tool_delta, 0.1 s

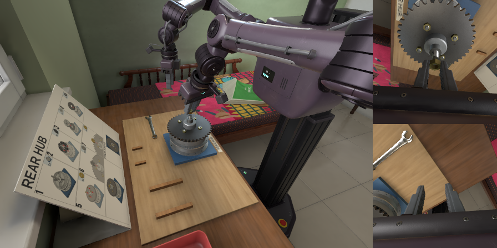R -64 383 787, 0 100 0, 18 0 98, 36. L 22 363 553, -21 93 29, -82 0 -58, 18. Base. Camera 552, 1 61 79, 100 -2 0

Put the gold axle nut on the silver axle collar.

R500500500500500500500 L501500501501499500491 B500500500
